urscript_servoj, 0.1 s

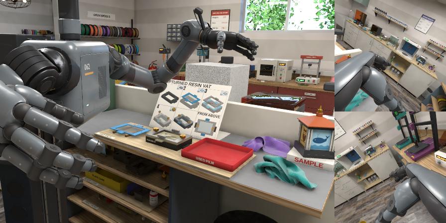R joints -37 32 75 122 -89 70 -130, 318 -512 355, 73 51 -46, 53 -84 -9, 96, tips 17 -13 122, 29 106 124, 6 107 125, -18 107 121. L joints 35 56 3 115 -112 65 -100, 568 119 456, 31 -84 -44, -95 -32 -5, 96, tips 17 13 122, 29 -106 123, 6 -107 125, -18 -107 121. Torso joints 710. Base. Camera 477 -836 473, -14 96 -24, 99 15 2
servoj([-0.6536, 0.5532, 1.3148, 2.1363, -1.5456, 1.2269, -2.2619]) # right
rq_move(0) # right
set_thumb([0.017, -0.013, 0.122]) # right
set_index([0.029, 0.106, 0.124]) # right
set_middle([0.006, 0.107, 0.125]) # right
set_ring([-0.018, 0.107, 0.121]) # right
servoj([0.6170, 0.9736, 0.0468, 2.0071, -1.9596, 1.1267, -1.7513]) # left
rq_move(0) # left
set_thumb([0.017, 0.013, 0.122]) # left
set_index([0.029, -0.106, 0.123]) # left
set_middle([0.006, -0.107, 0.125]) # left
set_ring([-0.018, -0.107, 0.121]) # left
set_torso([0.710])
set_base([0.000, 0.000, 0.0000])

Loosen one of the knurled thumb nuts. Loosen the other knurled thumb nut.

servoj([0.6147, 0.9745, 0.0485, 2.0095, -1.9593, 1.1266, -1.7505]) # left
set_base([0.000, 0.000, 0.1180])
